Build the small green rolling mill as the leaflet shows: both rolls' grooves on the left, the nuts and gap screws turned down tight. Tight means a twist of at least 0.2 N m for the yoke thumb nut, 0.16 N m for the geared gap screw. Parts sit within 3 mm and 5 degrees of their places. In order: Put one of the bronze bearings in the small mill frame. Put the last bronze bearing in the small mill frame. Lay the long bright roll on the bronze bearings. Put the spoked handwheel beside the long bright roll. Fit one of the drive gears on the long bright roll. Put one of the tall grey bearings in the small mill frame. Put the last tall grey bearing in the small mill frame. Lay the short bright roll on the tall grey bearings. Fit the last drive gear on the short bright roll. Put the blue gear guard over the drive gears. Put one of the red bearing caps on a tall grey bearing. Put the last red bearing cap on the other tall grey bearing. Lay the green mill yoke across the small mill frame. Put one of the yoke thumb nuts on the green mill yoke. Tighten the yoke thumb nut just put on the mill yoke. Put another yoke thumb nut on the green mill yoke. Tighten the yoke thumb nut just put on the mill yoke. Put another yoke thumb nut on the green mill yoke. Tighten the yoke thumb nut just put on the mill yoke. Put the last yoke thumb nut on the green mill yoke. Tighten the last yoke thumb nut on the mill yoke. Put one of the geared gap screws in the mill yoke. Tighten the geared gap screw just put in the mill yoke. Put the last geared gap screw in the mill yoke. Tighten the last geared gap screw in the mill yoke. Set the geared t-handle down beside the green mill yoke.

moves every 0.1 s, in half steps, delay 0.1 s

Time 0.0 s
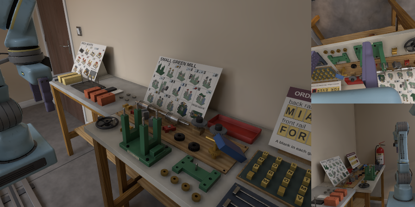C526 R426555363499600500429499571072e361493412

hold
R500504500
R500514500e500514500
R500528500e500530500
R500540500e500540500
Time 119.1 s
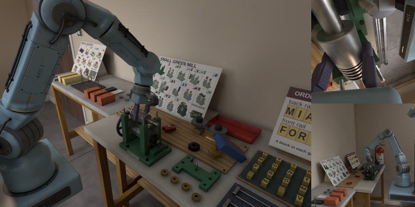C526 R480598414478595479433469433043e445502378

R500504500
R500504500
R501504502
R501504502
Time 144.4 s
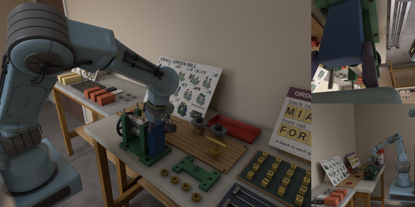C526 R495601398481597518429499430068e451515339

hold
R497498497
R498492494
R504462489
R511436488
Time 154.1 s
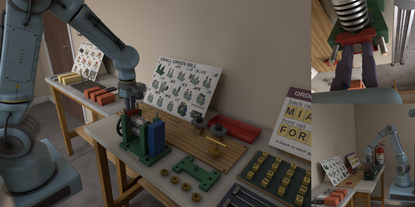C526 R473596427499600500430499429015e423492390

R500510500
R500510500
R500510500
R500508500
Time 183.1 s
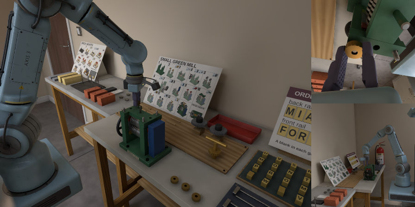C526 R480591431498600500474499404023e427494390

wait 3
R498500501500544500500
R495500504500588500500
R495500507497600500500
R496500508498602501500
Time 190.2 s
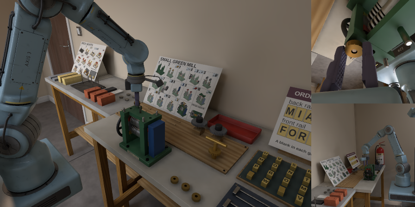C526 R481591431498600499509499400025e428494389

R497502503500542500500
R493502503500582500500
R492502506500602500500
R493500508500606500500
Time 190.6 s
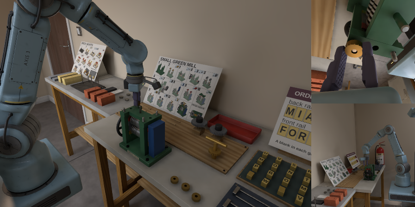C526 R479591431498600500460499408025e426493391

R495500509498606501500
R496500511498604501500
R497500512497602500500
R500500513497602500500
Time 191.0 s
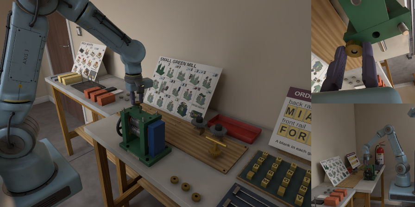C526 R478591433498600500407498463025e424493394

R502500512500602500500
R504500512500602500500
R506500511500604500500
R509500511498606501500
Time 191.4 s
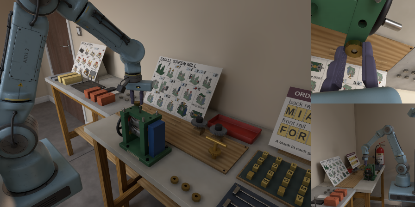C526 R478591435498600500407498537025e423493397

R510500510498608501500
R511500507500606500500
R512500506500606500500
R512502503498608501500
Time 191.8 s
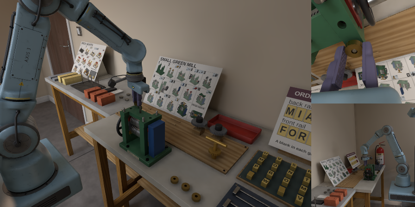C526 R479591437498600501462499593025e422494401

R513502500498608501500
R513502497497610500500
R512502496497612500500
R511502494498612501500
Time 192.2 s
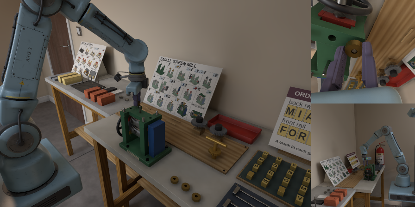C526 R482591437499600500542500591025e422495404

R509502492498612501500
R508502491498610501500
R505502491498610501500
R502502490498612501500
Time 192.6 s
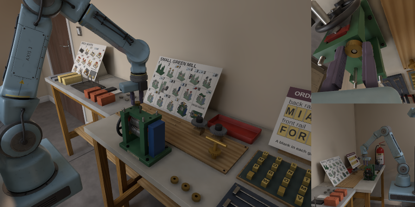C526 R484591435499600500595501530025e420495408

R500502490498610501500
R497502490498610501500
R495502491500610503500
R494502492500608503500e489502512
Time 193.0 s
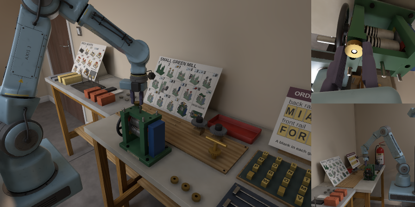C526 R483591433499600500586501448025e418496412

R492502493498608501500e487502513
R492502496498608501510
R495502497500580500507
R499500496500534500500
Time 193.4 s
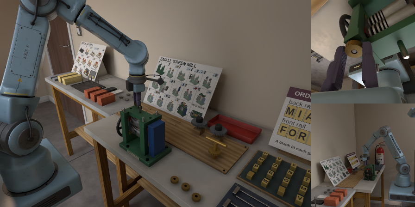C526 R482591431498600500533500406025e416496414

R506500498500480500500
R513500500502428499500
R515500503500398497500
R512500508502390499500
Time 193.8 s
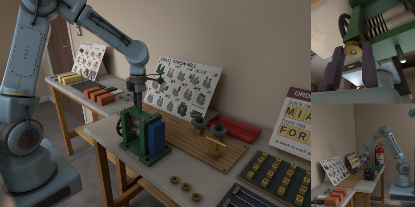C526 R483591431499600500565501424032e417496413

R507500512502388499500
R506500513502392499500
R503498516502392499500
R500498516502390499500
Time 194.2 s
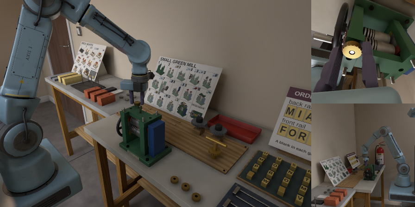C526 R485591434499600500600501498032e421496409

R497500512502390499500
R494500512502392499500
R492500512500394500500
R488500510500392500500
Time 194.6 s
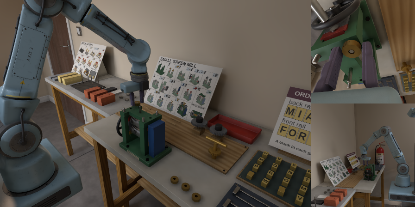C526 R483591437499600500569501573032e422495406

R488500507502392499500
R485500504502390499500
R486500501502390499500
R486500498502396499500
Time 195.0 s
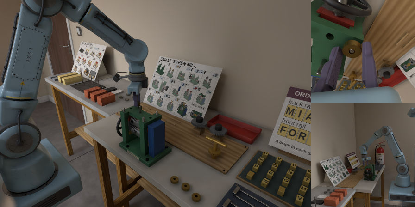C526 R480591438499600501492499600032e423494402

R486500496500398500500
R488500494500396500500
R491500492502396499500
R491498489502398499500
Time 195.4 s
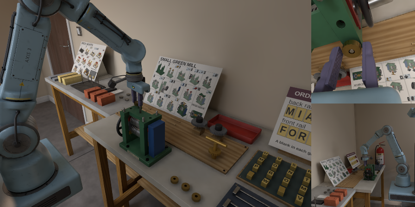C526 R478591437498600500423498564032e423494398

R493498488502400499500
R497500487502402499500
R499502486502400499500
R502500486500402500500
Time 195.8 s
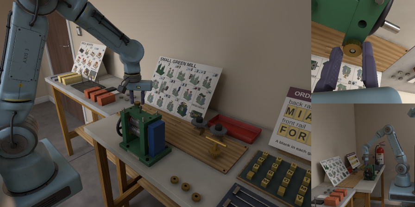C526 R477591434498600500400498493032e423493395

R503500488500402500500
R506500488502400499500
R508500488502402499500
R511500491500402500500
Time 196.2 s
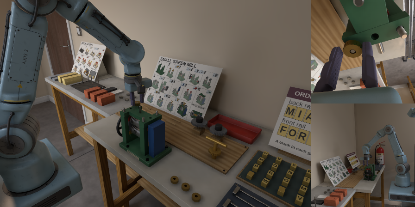C526 R478591431499600500432499426032e424493392

R512500496500400500500
R513500500503398500500e522506482
R511500501503408500486
R508500501500446500500
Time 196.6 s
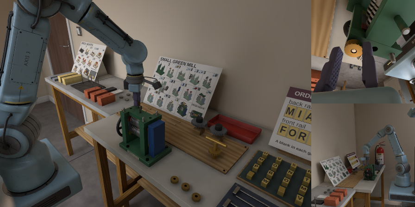C526 R480591431498600500492500400032e427494389

R503500503500482500500
R500502503500498500500
hold
hold
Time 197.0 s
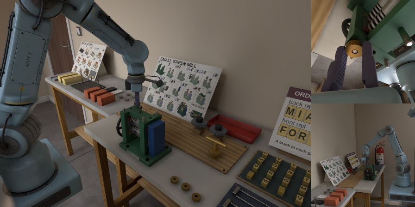C526 R481591431499600500508500400024e429494388

R498502501500500500490
hold
hold
R498502501500508500500
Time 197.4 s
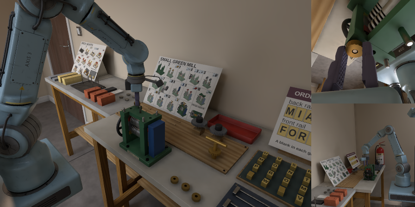C526 R481591431499600500508500400023e429494388

R496502501500544500500
R491502502498584501500
R491500505498602501500
R491500508498602501500
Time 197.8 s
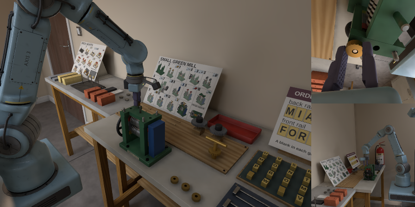C526 R479591432498600500457499410023e427493390

R492500509500602500500
R495500509500602500500
R496500511498600501500
R499500511498600501500
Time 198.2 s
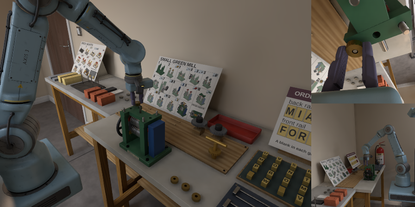C526 R478591433498600500406498465023e424493393

R500500513498602501500
R503500513498602501500
R504500512498602501500
R507500512498604501500
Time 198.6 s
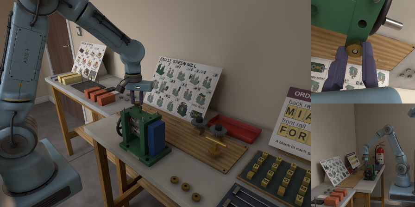C526 R478591435498600500409498540023e423493397

R509500511498604501500
R510500510500604500500
R511500507500604500500
R512502506500606500500
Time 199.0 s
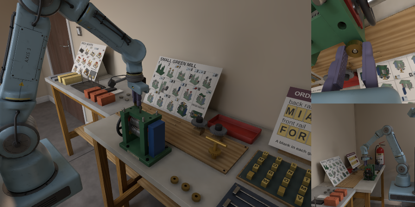C526 R479591437498600500465499594023e423494400

R512502503498606501500
R513502500498610501500
R513502497498610501500
R512502496498608501500
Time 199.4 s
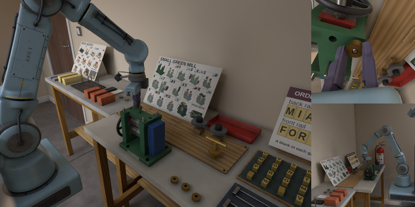C526 R482591437498600500545500589023e422495404

R509502492498608501500
R508502491498608501500
R505502491498608501500
R504502489498610501500
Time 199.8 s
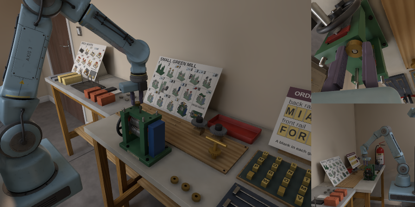C526 R483591435499600500596501527023e421495407

R501502489498608501500
R500502490498610501500
R497502490498610501500
R494502492498608501500
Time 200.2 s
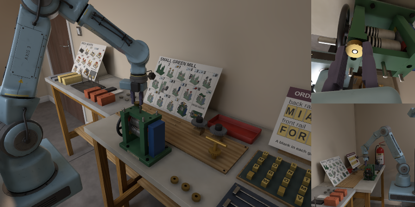C526 R483591433499600500585501447023e418496411

R492502493498608501500
R491502495498608501510
R493502495498576501509
R498500494
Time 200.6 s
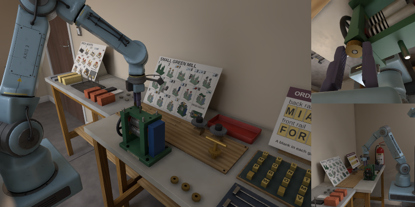C526 R482591431499600500527500404032e415496415

R505500496501472502500
R511500501500422500500
R513500507502396499500
R510500512502392499500
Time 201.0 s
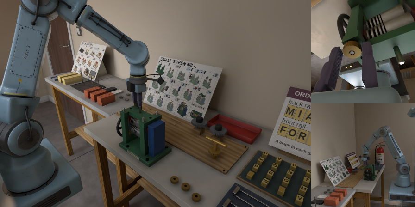C526 R483591432499600500568501426032e417496413

R509500511502390499500
R506500513502390499500
R503498513502392499500
R500498516502392499500
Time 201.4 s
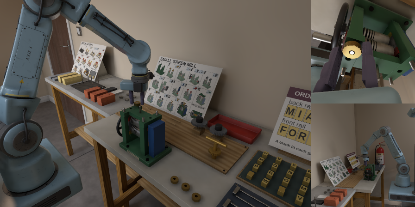C526 R485591434499600500600501501032e421496409

R497500515502392499500
R493500513500392500500
R490500510500394500500
R489500509502392499500
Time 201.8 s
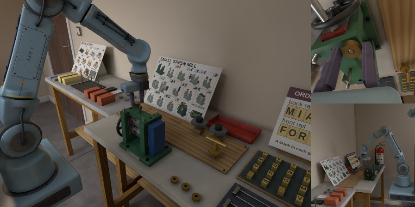C526 R483591437499600500567501574032e422495406

R487500506502392499500
R485500504502392499500
R486500501502392499500
R486500498500396500500
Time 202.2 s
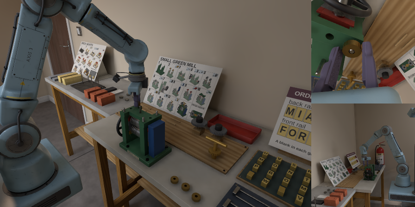C526 R480591438498600501490499600032e423494402

R486500496500396500500
R488500494502396499500
R490498490502398499500
R491498489502398499500
